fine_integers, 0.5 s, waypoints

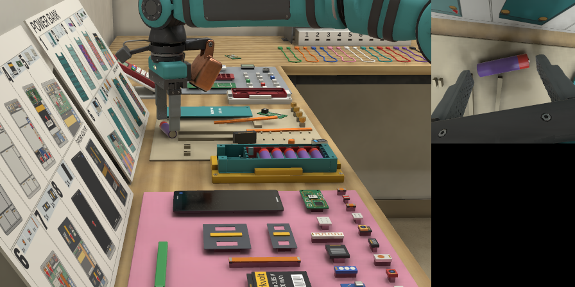R 933 -368 856, 0 1 -100, 53 -85 0, 78. Camera 606 818 1208, 18 -93 -31, -98 -19 1
93337,-36814,85563,-30147,-8642,-42,7781

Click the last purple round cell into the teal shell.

93332,-36848,84981,-30215,-8662,-67,3781
